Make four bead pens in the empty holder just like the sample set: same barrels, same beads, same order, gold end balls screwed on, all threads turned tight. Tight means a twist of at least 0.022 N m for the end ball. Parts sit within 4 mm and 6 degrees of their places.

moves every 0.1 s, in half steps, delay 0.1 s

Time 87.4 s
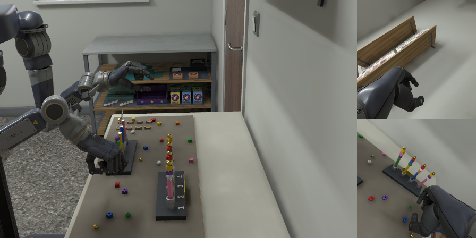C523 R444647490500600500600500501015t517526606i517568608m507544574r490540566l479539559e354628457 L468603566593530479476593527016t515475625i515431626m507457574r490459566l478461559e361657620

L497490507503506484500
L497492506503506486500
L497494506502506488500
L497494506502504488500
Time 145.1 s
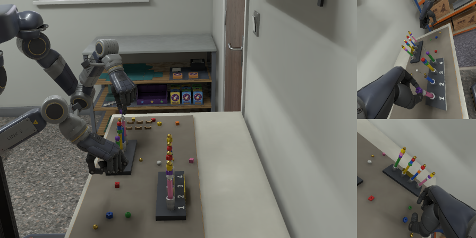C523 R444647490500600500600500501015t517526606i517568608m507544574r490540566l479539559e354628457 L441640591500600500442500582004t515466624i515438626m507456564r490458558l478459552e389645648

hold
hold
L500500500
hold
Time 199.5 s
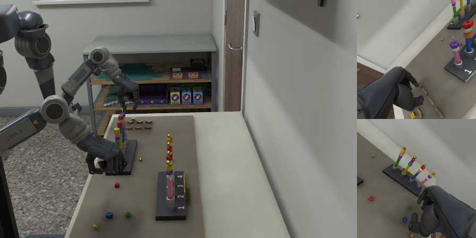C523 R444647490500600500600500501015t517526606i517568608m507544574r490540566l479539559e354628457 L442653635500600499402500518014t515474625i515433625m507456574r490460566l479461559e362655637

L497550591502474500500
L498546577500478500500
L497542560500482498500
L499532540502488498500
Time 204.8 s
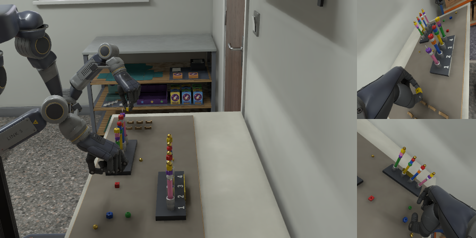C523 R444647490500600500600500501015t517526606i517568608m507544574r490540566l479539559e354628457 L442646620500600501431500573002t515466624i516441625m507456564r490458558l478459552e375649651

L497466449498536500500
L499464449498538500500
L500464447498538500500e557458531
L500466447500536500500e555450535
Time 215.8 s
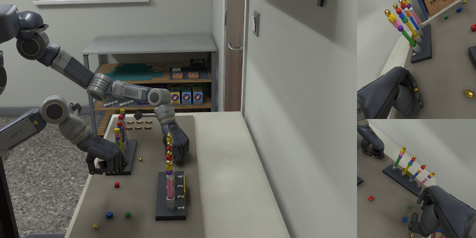C523 R444647489500600500600500501015t517526606i517568608m507544574r490540566l479539559e354628457 L487678562500600500450500586003t518467607i518441608m506457574r490460566l479461560e414630632

Lt500500499i500501499
Lt500498498i500503498m500500499r500500498l500500499
Lt500496497i500504497m500500497r500500497l501500497
hold
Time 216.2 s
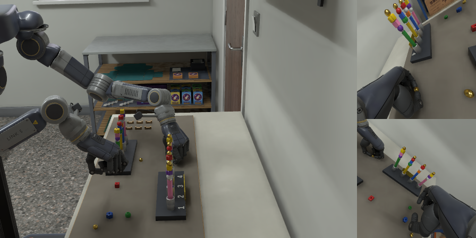C523 R444647489500600500600500501015t517526606i517568608m507544574r490540566l479539559e354628457 L487678562500600500450500586002t518467606i518442607m506457573r490460565l479461558e414630632

Lm500500497r500500497
L498496502i501504499m500500497r500500497l501500497
L495486503m500500497
L491474506500498500500i501505499m500500497r500500497
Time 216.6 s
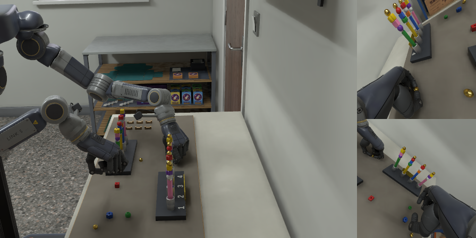C523 R444647490500600500600500501015t517526606i517568608m507544574r490540566l479539559e354628457 L486677563500600500450500586002t518466606i519442608m506457569r490460561l479461555e414630633

L477460514500494500500m500500497r500500497l500500498
L463446524498492500500
L449436531500490500500m500500497r500499497l500499498
L438432539500486500500
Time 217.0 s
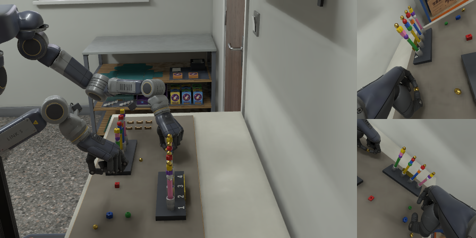C523 R444647490500600500600500501015t517526606i517568608m507544574r490540566l479539559e354628457 L479666567500600500445500583001t518466606i519442608m506457566r491460558l479461553e410633640

L433428542500484500500
L431428544500486502500t501497499i501505497m500499498r499499499l500499499e473508538
L429428544500486502500
L428428546502484502500
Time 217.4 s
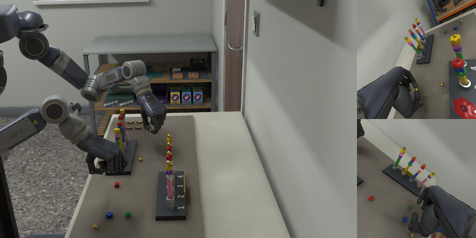C523 R444647490500600500600500501015t517526606i517568608m507544574r490540566l479539559e354628457 L464651577501600499435501576002t518466606i519443608m506456563r490459557l479459551e402636648

L428430546502484502500r500498499l500499499
L426436547500484502500
L429450544500486502500
L438464537502488502500
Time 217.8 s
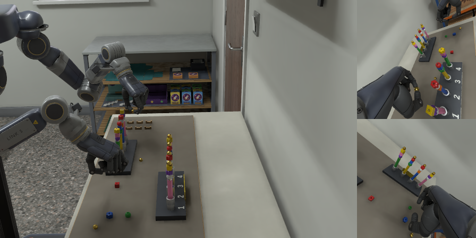C523 R444647490500600500600500501015t517526606i517568608m507544574r490540566l479539559e354628457 L449637587501600499426501568002t518466606i519443608m506456563r490457556l478458551e397638652

L454480528502490502500
L472492517502494502500
L486498510
hold
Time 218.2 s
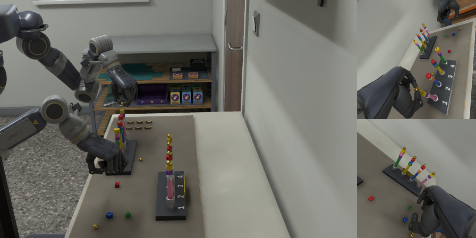C523 R444647490500600500600500501015t517526606i517568608m507544574r490540566l479539559e354628457 L442635591500600500423500564002t518466606i519443608m506456563r490457556l478458551e394639654

L498500502500500500500
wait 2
L498502500
L496504499
L496508501
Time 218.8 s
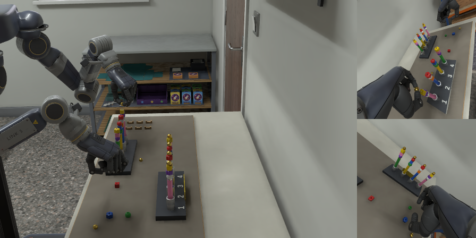C523 R444647490500600500600500501015t517526606i517568608m507544574r490540566l479539559e354628457 L442635591500600500423500564002t518466606i519443608m506456563r490457556l478458551e394639653

L496510501
L496512501e487506504
L496512501
L496510501
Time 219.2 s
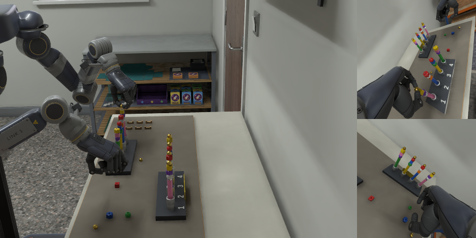C523 R444647490500600500600500501015t517526606i517568608m507544574r490540566l479539559e354628457 L441638591500600500423500564002t518466606i519443608m506456563r490457556l478458551e391641654

L498506502
hold
hold
Lt500497499i500503499
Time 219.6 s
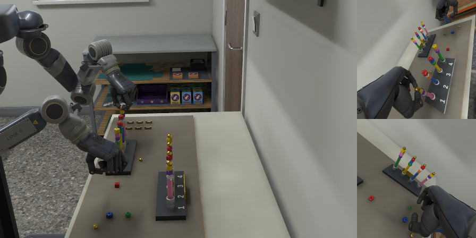C523 R444647490500600500600500501015t517526606i517568608m507544574r490540566l479539559e354628457 L441639591500600500423500564003t518466606i519442608m506456563r490457556l478458551e390641653

Lt500499500i500501500
Lt500501500i500499500
Lt500502500i500498500
Lt500504501i500497500
Lt500505501i500496500
Lt499506500i499492500m500501505r500502504l500502504
Lt499503499i499494500m500502507l500501503
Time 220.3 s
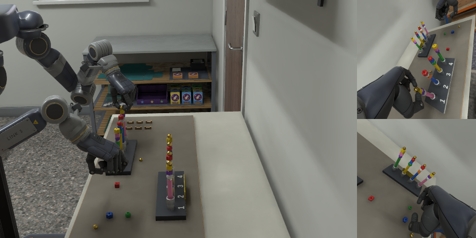C523 R444647490500600500600500501015t517526606i517568608m507544574r490540566l479539559e354628457 L441639591500600500423500564011t518472607i519437607m506456564r490457556l478459551e390642653

Lm500502508r500502507l501502506
Li499499500m500500506r500500504l500501503
Lm500499504r500500504l500500502
Lm500499503r500500502l500500502
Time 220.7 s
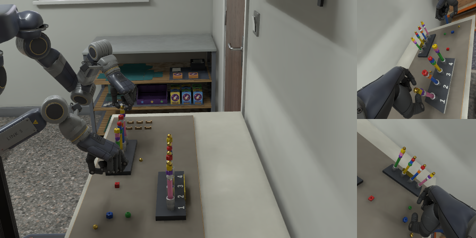C523 R444647490500600500600500501015t517526606i517568608m507544574r490540566l479539559e354628457 L441639591500600500423500564013t517473606i517433608m506457572r490459563l478461556e390642653

L498498502r500500502
L498492502r500500502
L497486506l500500502
L494482519500498500500r500501501
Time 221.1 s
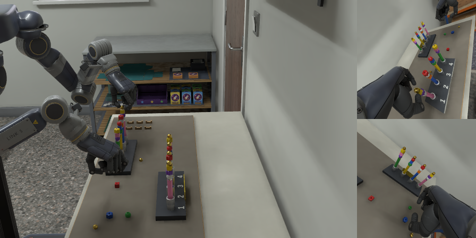C523 R444647490500600500600500501015t517526606i517568608m507544574r490540566l479539559e354628457 L441637591500600500423500564013t517473606i517433608m506457574r490459565l478461558e391641654

L491484535
L486498554500496500500l501500501
L481514570500494500500
L479530581500494500500
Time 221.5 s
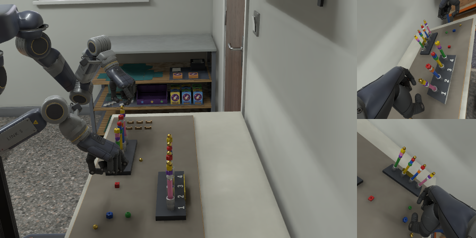C523 R444647490500600500600500501015t517526606i517568608m507544574r490540566l479539559e354628457 L439637603500600500421500561013t517473606i517433608m506457574r490460566l479461560e383643656

L478542585500494500500
L480550586500494500500e406536468
L480552586500494500500
L477552587502494500500
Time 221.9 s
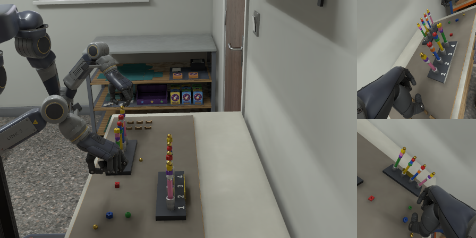C523 R444647490500600500600500501015t517526606i517568608m507544574r490540566l479539559e354628457 L435648622500600499418501557013t517473606i517433608m506457574r490460566l479461560e363652648

L477552587502494500500
L479552588502494500500
L480552586502494500500
L480552584502494500500
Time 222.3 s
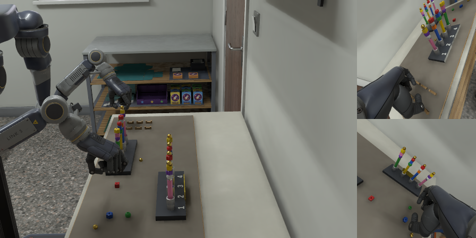C523 R444647490500600500600500501015t517526606i517568608m507544574r490540566l479539559e354628457 L430660641500600500415501553013t517473606i517433608m506457574r490460566l479461560e354655636

L481550578502494500500
L484546562500496500500
L487540546500496500500
L491528527e505504485
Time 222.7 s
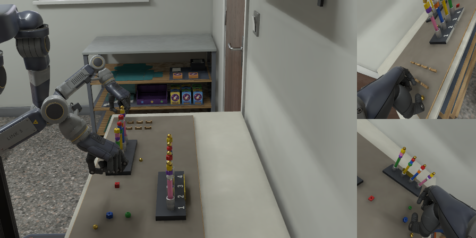C523 R444647490500600500600500501015t517526606i517568608m507544574r490540566l479539559e354628457 L427670655500600499413501550013t517473606i517433608m506457574r490460566l479461560e353656632

L496518511e507504487
L497508504e503500494
hold
hold
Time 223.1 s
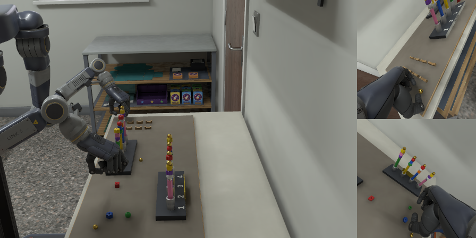C523 R444647490500600500600500501015t517526606i517568608m507544574r490540566l479539559e354628457 L427672656500600500413500550013t517473606i517433608m506457574r490460566l479461560e353656630

hold
L500506500
L498512500
L498520500
L498524500
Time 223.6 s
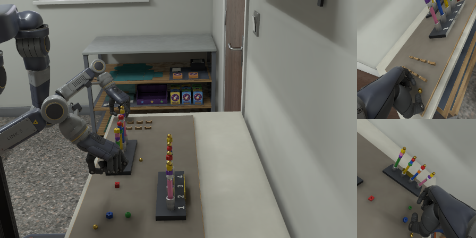C523 R444647490500600500600500501015t517526606i517568608m507544574r490540566l479539559e354628457 L427674656500600500413501550013t517473606i517433608m506457574r490460566l479461560e353657628

L498520500
L498512500
L498506500
hold
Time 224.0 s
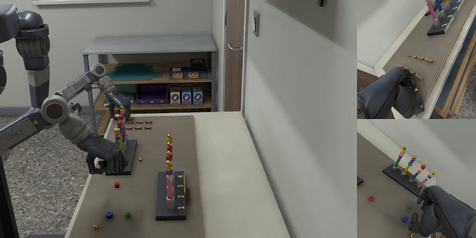C523 R444647490500600500600500501015t517526606i517568608m507544574r490540566l479539559e354628457 L427678656500600500413501550013t517473606i517433607m506457574r490460566l479461560e354657626

hold
Lt500495500i500504500
hold
hold
Li500504500
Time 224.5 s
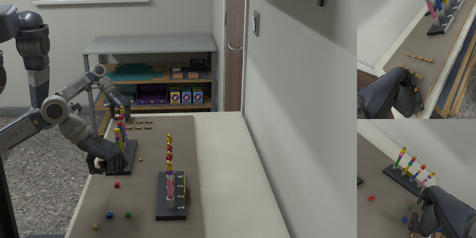C523 R444647490500600500600500501015t517526606i517568608m507544574r490540566l479539559e354628457 L427678656500600500413500550008t517470606i518436607m506457574r490460566l479461560e354657626

Li500504500
Lt500498500
Lt500497500i500504500
Lt500497500i500504500
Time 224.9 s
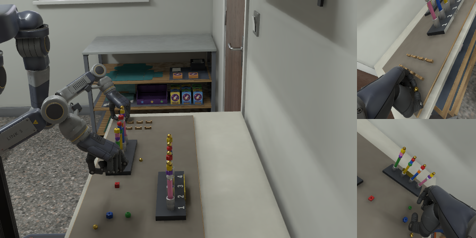C523 R444647490500600500600500501015t517526606i517568608m507544574r490540566l479539559e354628457 L427678656500600500413500550004t517467606i518440607m506457574r490460566l479461560e354657626

Lt500497500
Lt500500499i500501500
Lt501498498i501502498m500500498r500500498l500500498
Lt501497498i501504498m500500497r500500497
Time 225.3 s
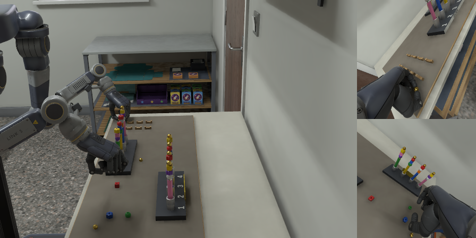C523 R444647490500600500600500501015t517526606i517568608m507544574r490540566l479539559e354628457 L427678656500600500413501550003t517467606i518440607m506457574r490460566l479461560e354657626

L498500502m500500497l501500497
L498494502t500497499m500500497r500500497l501500497
L498486498t500496499i500504499m500500497r500500497
L502474490m500500497l500500498
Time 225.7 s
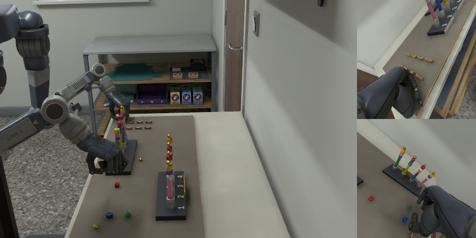C523 R444647490500600500600500501015t517526606i517568608m507544574r490540566l479539559e354628457 L426677656500600500413500550002t518466606i519442607m507457570r490460562l479460556e354657627

L505462472500502500500m500500497r500500497l500500498
L509450453500504500500i501504498m500500497l500500498
L512444435500504500500
L515440421500504500500t500495498m500500497r500499498l500499498
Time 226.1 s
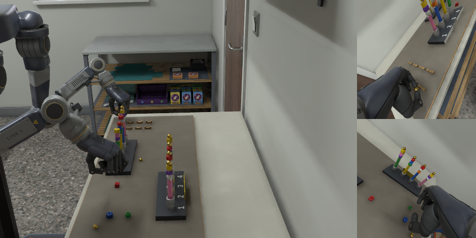C523 R444647490500600500600500501015t517526606i517568608m507544574r490540566l479539559e354628457 L429667646500600500414500551002t518466606i519442607m507457566r491460559l479460554e354657629

L516438415500506500500
L516438414500506500500
L514440413498506500500m500499499r499499499l500499499
L514440415498504500500
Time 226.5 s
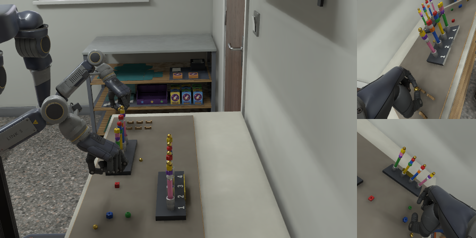C523 R444647490500600500600500501015t517526606i517568608m507544574r490540566l479539559e354628457 L432653627500600501417500555001t518465606i519442607m507456564r490459557l479459552e359655638

L516438415498504500500
L516438414498506500500m500499499r500499499l500499499
L517442412498506500500
L517446412498504500500
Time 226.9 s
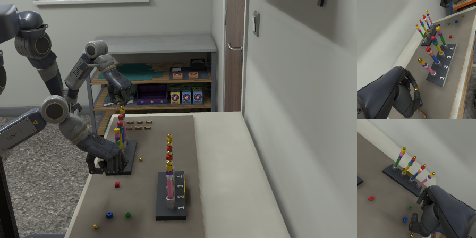C523 R444647490500600500600500501015t517526606i517568608m507544574r490540566l479539559e354628457 L436640607500600501419499559002t518465606i519442607m507455563r490458556l478458551e377648652

L517456408498506500500
L518472404498506500500
L517486408498506500500
L513498419
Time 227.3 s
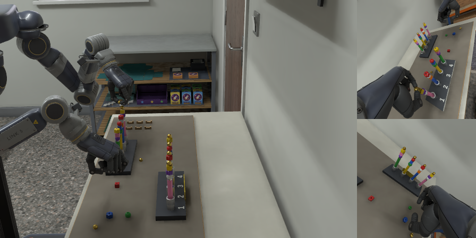C523 R444647490500600500600500501015t517526606i517568608m507544574r490540566l479539559e354628457 L440633586499600501422499562002t518465606i519442607m507455563r490458556l478458551e398639649

L509506439498504498500
L505510464
L501506486
hold
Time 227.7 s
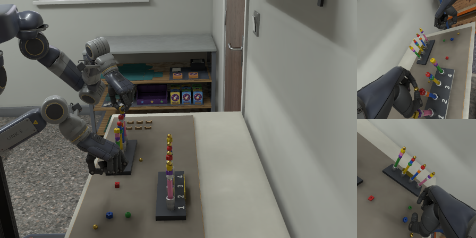C523 R444647489500600500600500501015t517526606i517568608m507544574r490540566l479539559e354628457 L442635577500600500423500564002t518465606i519442607m507455563r490458556l478458551e402638645

L500500502
hold
hold
L497502504
L497504504
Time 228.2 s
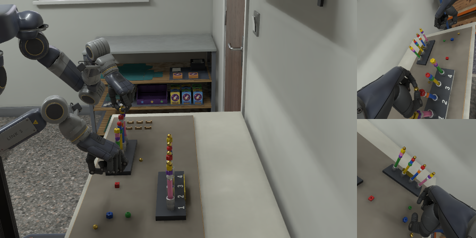C523 R444647490500600500600500501015t517526606i517568608m507544574r490540566l479539559e354628457 L442635577500600500423500564002t518465606i519442607m507455563r490458556l478458551e401638645

L497508504
L497512504
L497512504
L497512504
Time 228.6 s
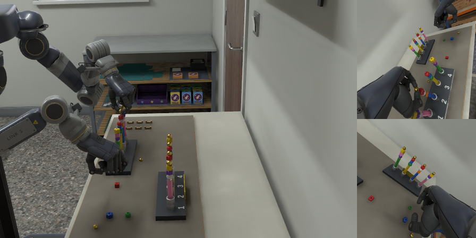C523 R444647490500600500600500501015t517526606i517568608m507544574r490540566l479539559e354628457 L442637577500600500423500564002t518465606i519442607m507455563r490458556l478458551e399640645

L498510502
L498506502
hold
hold
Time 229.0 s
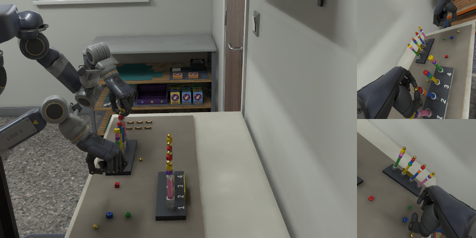C523 R444647490500600500600500501015t517526606i517568608m507544574r490540566l479539559e354628457 L442639578500600500423500564002t518465606i519442607m507455563r490458556l478458551e397641645

Ri500499500 Lt500497499i500503499r500499500
Lt500499500i500501500
Lt500501500i500499500r500501500
Lt500502501i500498500r500501500
Lt500504500i500497500
Lt500505502i500496500
Lt500507501i499493500m500501505r500501502l500502503
